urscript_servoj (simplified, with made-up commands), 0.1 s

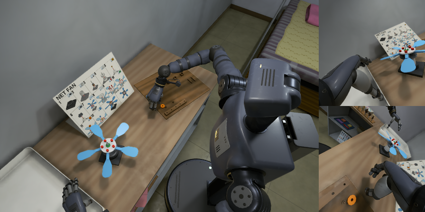R joints 8 76 -26 110 100 -53 -52, 403 -328 96, -2 0 -100, 41 91 -1, 40, tips 15 19 124, 24 74 125, 6 74 125, -10 40 66, -22 39 60. L joints 48 41 -46 64 120 -47 -56, 668 213 151, 16 -54 -82, -67 55 -50, 96, tips 15 12 123, 21 -106 124, 4 -106 125, -13 -107 122, -28 -104 102. Torso joints 724. Base. Camera 358 361 1088, 2 -57 -82, -99 -11 5
right: servoj([0.1350, 1.3348, -0.4542, 1.9190, 1.7500, -0.9303, -0.9138])
right: rq_move(149)
right: set_thumb([0.015, 0.019, 0.124])
right: set_index([0.024, 0.074, 0.125])
right: set_middle([0.006, 0.074, 0.125])
right: set_ring([-0.010, 0.040, 0.066])
right: set_little([-0.022, 0.039, 0.060])
left: servoj([0.8340, 0.7137, -0.8000, 1.1115, 2.1014, -0.8123, -0.9781])
left: rq_move(0)
left: set_thumb([0.015, 0.012, 0.123])
left: set_index([0.021, -0.106, 0.124])
left: set_middle([0.004, -0.106, 0.125])
left: set_ring([-0.013, -0.107, 0.122])
left: set_little([-0.028, -0.104, 0.102])
set_torso([0.724])
set_base([0.000, 0.000, 0.0000])

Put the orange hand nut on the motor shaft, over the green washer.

right: servoj([-0.0484, 1.4465, -0.4165, 1.8738, 1.9409, -0.8120, -1.1815])
right: set_thumb([0.015, 0.019, 0.125])
right: set_ring([-0.010, 0.040, 0.067])
right: set_little([-0.021, 0.039, 0.060])
left: servoj([0.8346, 0.7133, -0.8006, 1.1104, 2.1007, -0.8122, -0.9780])
set_base([0.000, 0.000, 0.0001])
